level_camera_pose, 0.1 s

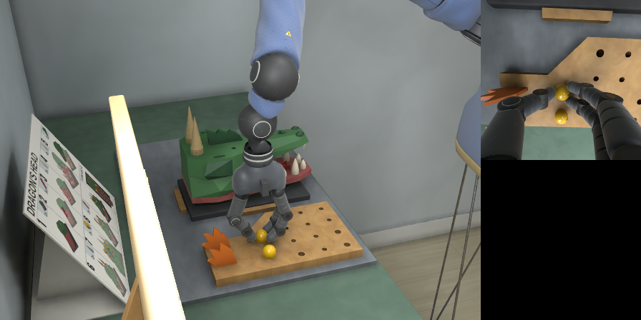R 19 752 1022, 0 100 1, 97 -1 25, 18, tips 0 -20 177, 15 20 178, -15 19 178. Base. Camera 809, -2 49 87, 100 3 0
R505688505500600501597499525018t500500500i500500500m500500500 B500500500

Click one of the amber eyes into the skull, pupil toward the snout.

R505686505500600501597499525003t500507498i500495498m500494498
